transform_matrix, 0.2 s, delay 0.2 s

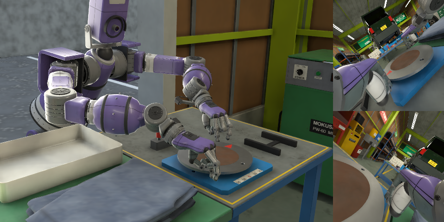R 766 -304 37, 41 -1 -91, 91 -2 41, 0, tips 21 44 81, 17 48 124, 6 44 74, -11 73 122. L 672 -50 39, 35 -20 -91, -80 45 -40, 0, tips 22 -44 80, 17 -48 125, 6 -44 75, -11 -71 121. Base. Camera 1135 -1159 505, -49 82 -30, 85 52 1
right matrix: 0.025 0.914 0.406 0.766 1.000 -0.022 -0.012 -0.304 -0.002 0.406 -0.914 0.037; gripper: 0.000; thumb: 0.021 0.044 0.081; index: 0.017 0.048 0.124; middle: 0.006 0.044 0.074; ring: -0.011 0.073 0.122
left matrix: -0.492 -0.798 0.349 0.672 -0.871 0.448 -0.204 -0.050 0.007 -0.404 -0.915 0.039; gripper: 0.000; thumb: 0.022 -0.044 0.080; index: 0.017 -0.048 0.125; middle: 0.006 -0.044 0.075; ring: -0.011 -0.071 0.121
base: 0.000 0.000 0.000

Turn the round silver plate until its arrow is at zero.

right matrix: 0.024 0.914 0.406 0.748 1.000 -0.022 -0.011 -0.288 -0.001 0.406 -0.914 0.037; index: 0.017 0.048 0.125
left matrix: -0.494 -0.795 0.351 0.687 -0.869 0.449 -0.206 -0.071 0.006 -0.407 -0.913 0.039; thumb: 0.023 -0.044 0.080
